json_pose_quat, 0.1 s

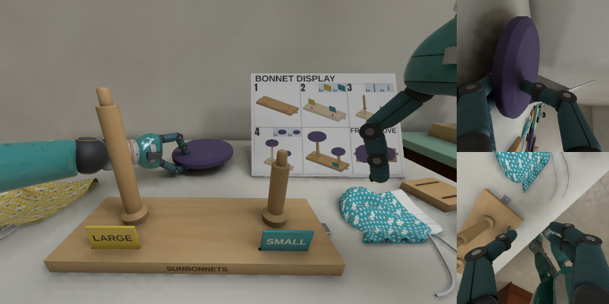R 360 -201 161, 0 0 -100, -71 -71 -1, 52, tips 0 -35 146, 12 34 146, -12 34 146. L 690 117 64, 68 -70 -21, 15 -15 98, 15, tips 0 -10 132, 12 -42 147, -12 -42 147. Base. Head 0 23. Camera 200 0 264, 92 0 -40, 0 -100 0
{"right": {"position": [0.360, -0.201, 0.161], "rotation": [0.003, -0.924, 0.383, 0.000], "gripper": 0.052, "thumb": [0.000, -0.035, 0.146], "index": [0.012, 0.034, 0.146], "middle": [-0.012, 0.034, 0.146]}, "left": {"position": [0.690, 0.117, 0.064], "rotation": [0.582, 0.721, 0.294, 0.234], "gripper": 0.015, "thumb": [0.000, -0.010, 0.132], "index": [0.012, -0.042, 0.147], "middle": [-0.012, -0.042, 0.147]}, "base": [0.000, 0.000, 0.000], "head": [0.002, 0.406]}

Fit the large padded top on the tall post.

{"right": {"thumb": [0.000, -0.035, 0.145], "middle": [-0.012, 0.035, 0.146]}, "left": {"position": [0.690, 0.117, 0.074], "gripper": 0.002, "thumb": [0.000, -0.023, 0.124], "index": [0.012, -0.025, 0.145], "middle": [-0.012, -0.026, 0.145]}}
